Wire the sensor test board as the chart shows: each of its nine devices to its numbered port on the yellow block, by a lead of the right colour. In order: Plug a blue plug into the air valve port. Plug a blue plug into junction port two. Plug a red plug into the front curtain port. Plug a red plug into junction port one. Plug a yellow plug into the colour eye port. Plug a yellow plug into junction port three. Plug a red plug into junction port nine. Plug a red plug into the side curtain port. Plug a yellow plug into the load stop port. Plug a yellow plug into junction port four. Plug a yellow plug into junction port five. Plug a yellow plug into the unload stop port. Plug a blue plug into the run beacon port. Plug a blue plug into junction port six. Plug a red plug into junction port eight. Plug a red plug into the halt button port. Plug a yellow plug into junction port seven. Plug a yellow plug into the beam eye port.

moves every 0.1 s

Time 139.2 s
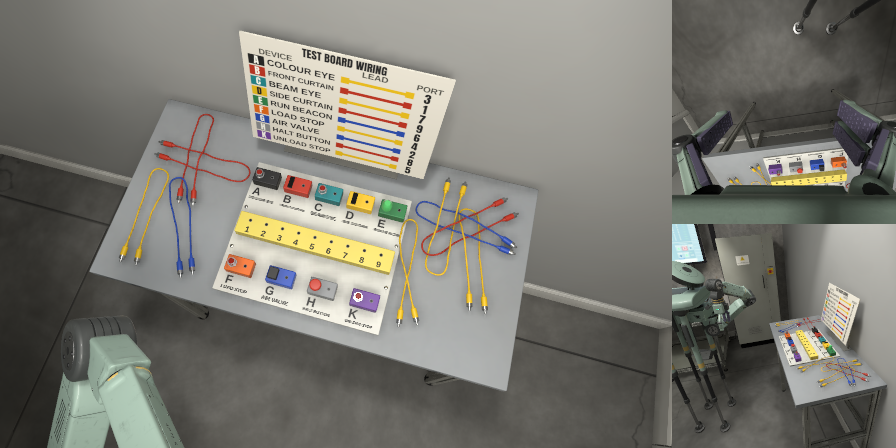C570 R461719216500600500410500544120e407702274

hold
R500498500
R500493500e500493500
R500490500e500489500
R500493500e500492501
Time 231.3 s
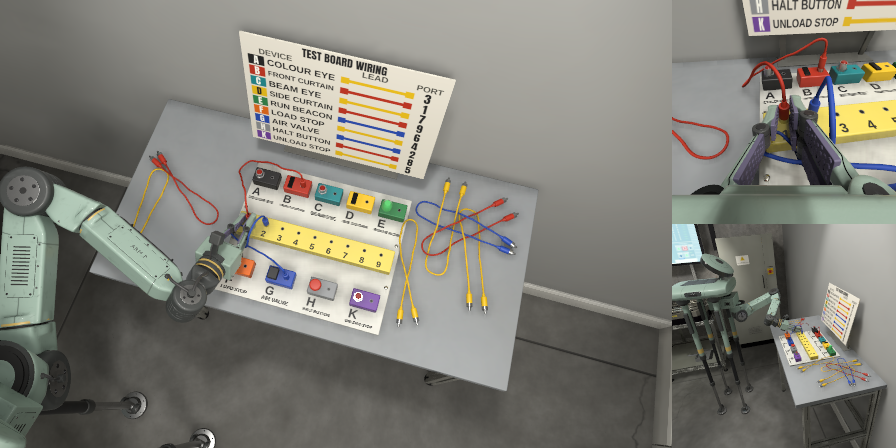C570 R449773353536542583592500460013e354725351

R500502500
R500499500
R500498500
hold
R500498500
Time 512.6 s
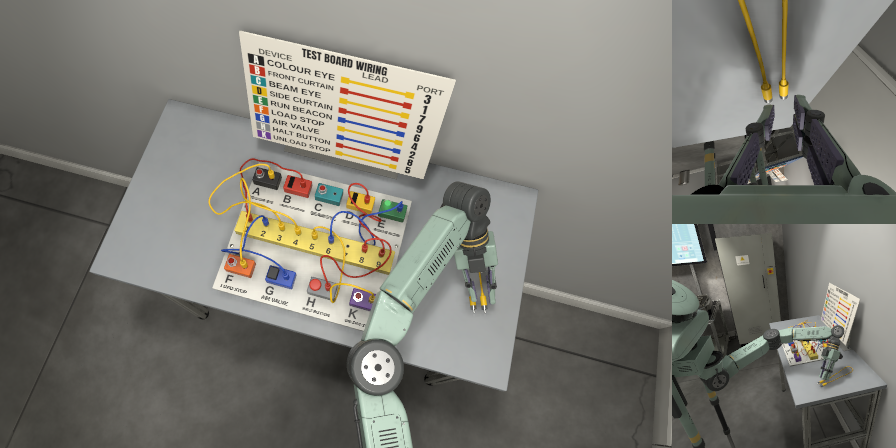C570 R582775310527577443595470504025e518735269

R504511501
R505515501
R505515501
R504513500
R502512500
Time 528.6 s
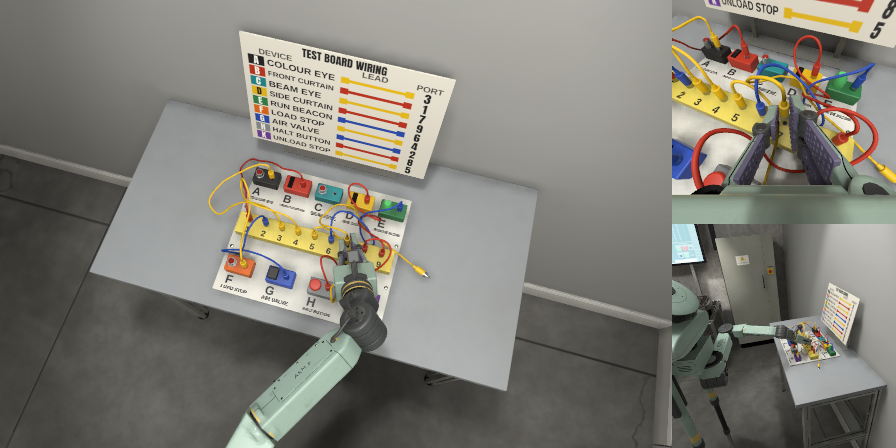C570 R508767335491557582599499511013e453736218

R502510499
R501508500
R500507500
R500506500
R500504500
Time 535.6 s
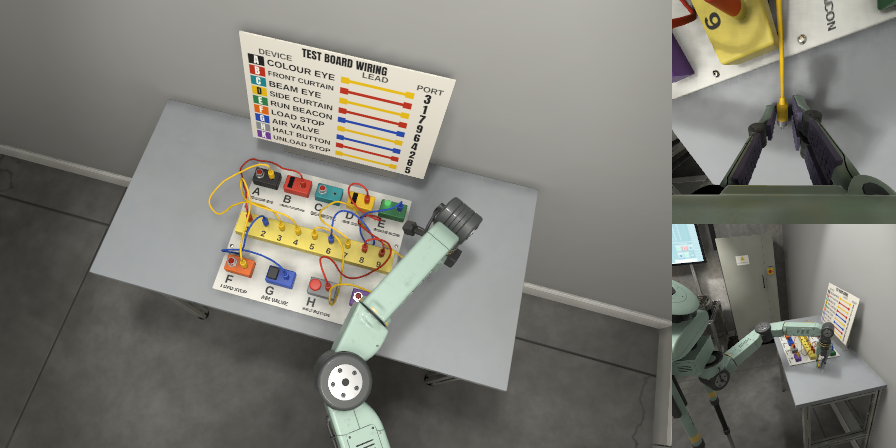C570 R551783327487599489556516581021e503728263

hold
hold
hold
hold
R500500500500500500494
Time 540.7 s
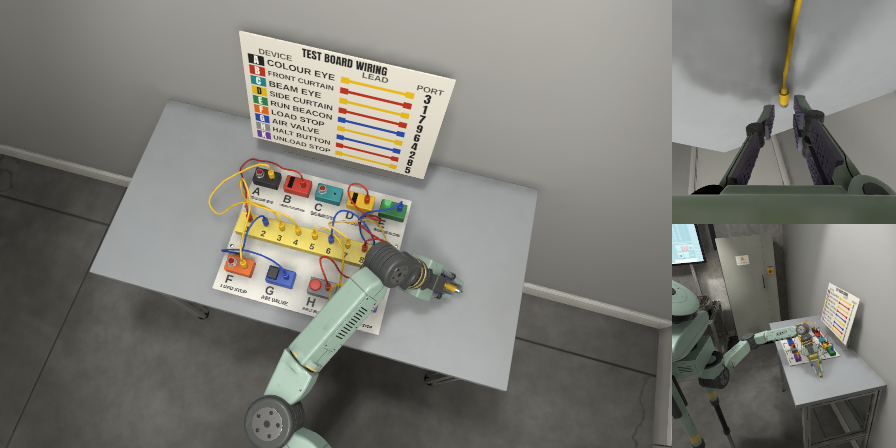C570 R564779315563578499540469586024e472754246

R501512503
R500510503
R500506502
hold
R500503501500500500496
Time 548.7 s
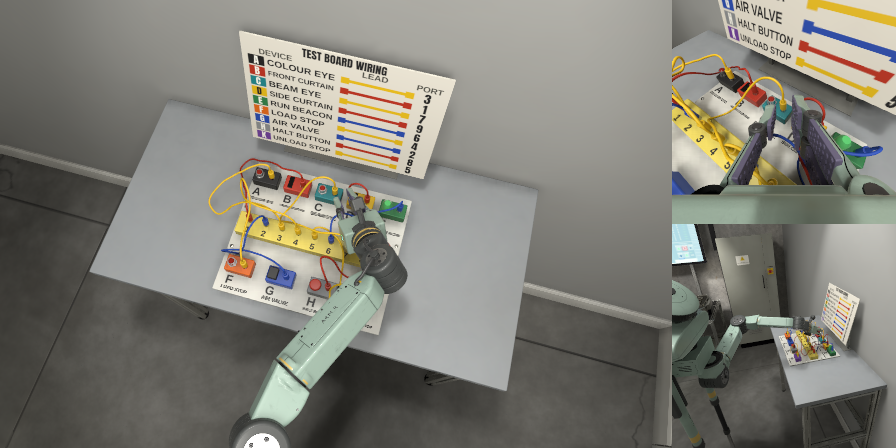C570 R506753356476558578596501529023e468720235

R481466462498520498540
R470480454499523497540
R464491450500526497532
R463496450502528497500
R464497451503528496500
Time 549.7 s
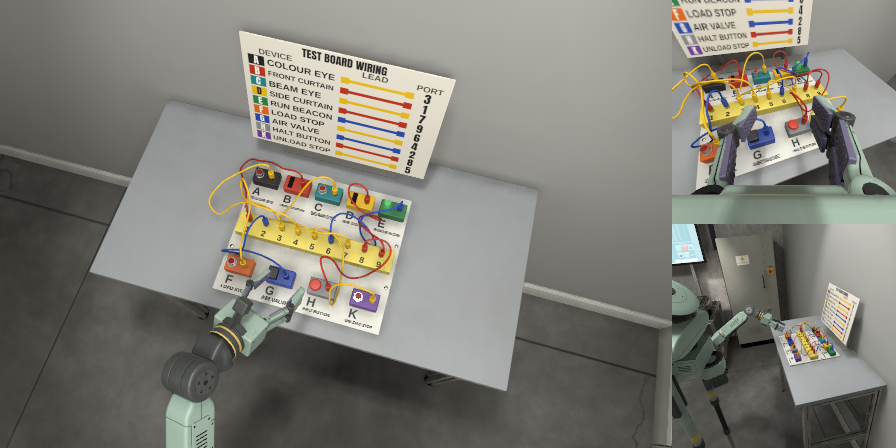C570 R471744304556547568579496438070e444760184

R478545475507522496500
R485549485506517496500
R491543491505512497500
R494535493503509498500
R495527495502506498500
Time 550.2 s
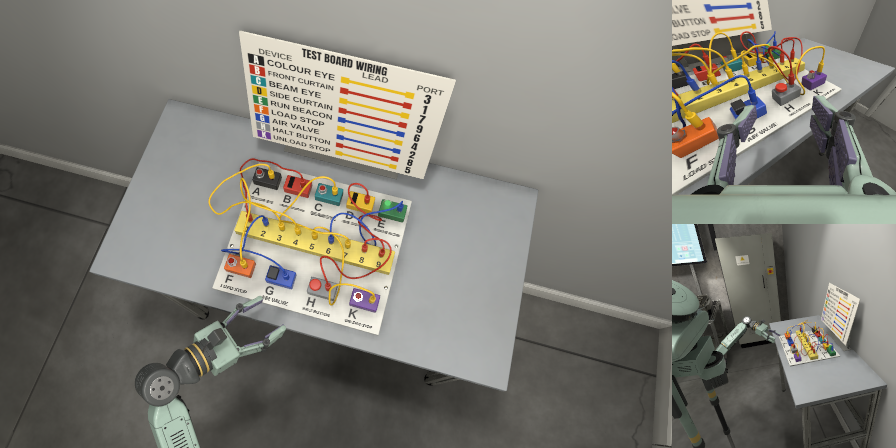C570 R463767295576535554558500418070e449780186

R496517497501503499500
R498507499
hold
hold
hold
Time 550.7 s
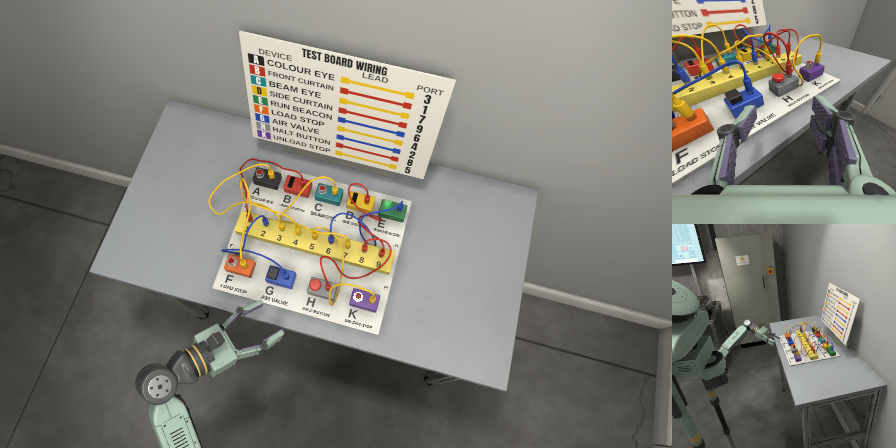C570 R462771294578534552555500417070e450782186

hold
hold
hold
hold
hold
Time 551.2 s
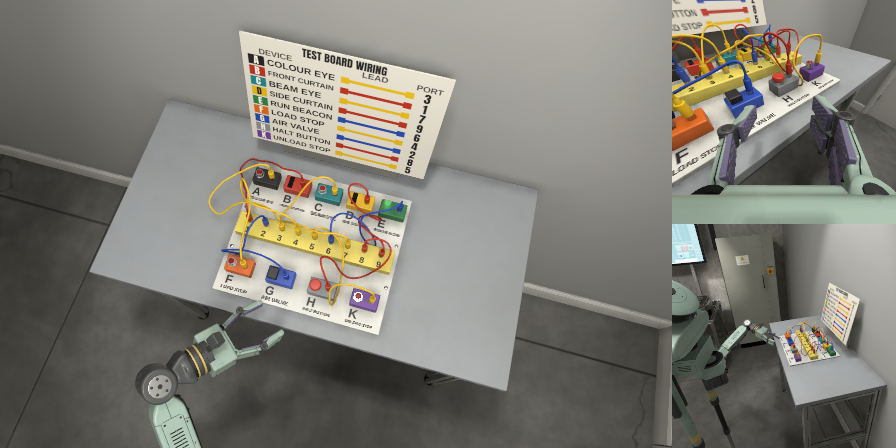C570 R462771294578534552556500417070e450782186

done
